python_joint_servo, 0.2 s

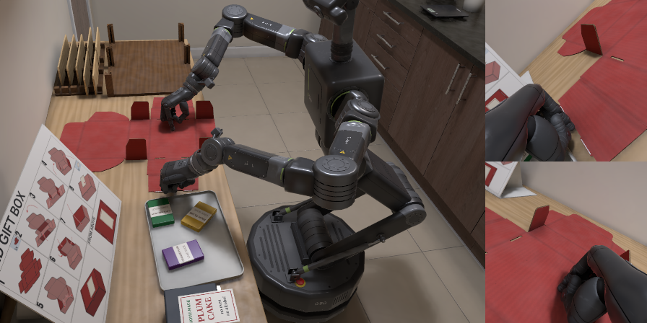R joints 106 39 -106 108 48 -42 84, 564 -44 15, 10 34 -93, 96 21 18, 0, tips 21 44 80, 17 46 124, 6 44 74, -10 40 66, -22 39 60. L joints 114 62 -112 107 69 -41 43, 564 258 12, 9 -9 -99, -96 25 -11, 0, tips 21 -44 80, 18 -46 124, 6 -44 74, -10 -40 66, -22 -39 60. Torso joints 190. Base. Camera 559 1152 853, -16 -76 -63, -99 14 7
right.servo_j([1.850, 0.681, -1.854, 1.885, 0.846, -0.729, 1.468])
right.gripper.move(0.000)
right.move_thumb(0.021, 0.044, 0.080)
right.move_index(0.017, 0.046, 0.124)
right.move_middle(0.006, 0.044, 0.074)
right.move_ring(-0.010, 0.040, 0.066)
right.move_little(-0.022, 0.039, 0.060)
left.servo_j([1.981, 1.087, -1.956, 1.869, 1.200, -0.723, 0.747])
left.gripper.move(0.000)
left.move_thumb(0.021, -0.044, 0.080)
left.move_index(0.018, -0.046, 0.124)
left.move_middle(0.006, -0.044, 0.074)
left.move_ring(-0.010, -0.040, 0.066)
left.move_little(-0.022, -0.039, 0.060)
torso.move(0.190)
base.move(0.000, 0.000, 0.000)

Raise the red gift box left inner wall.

right.servo_j([1.838, 0.677, -1.862, 1.883, 0.843, -0.729, 1.471])
right.move_index(0.017, 0.047, 0.125)
left.servo_j([1.953, 1.135, -1.929, 1.842, 1.365, -0.617, 0.647])
left.move_index(0.018, -0.048, 0.124)
torso.move(0.189)
